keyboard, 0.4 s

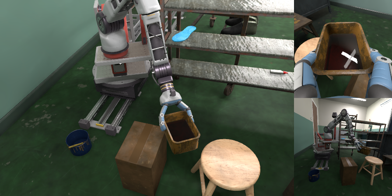R 80 730 656, 20 59 -78, -97 -1 -25, 104, tips 18 -60 148, 18 60 147, -18 61 149, -18 -60 147. Base. Camera 1228, -5 66 75, 100 7 0

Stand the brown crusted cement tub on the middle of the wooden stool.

> d86 f29 s13 q10 x15
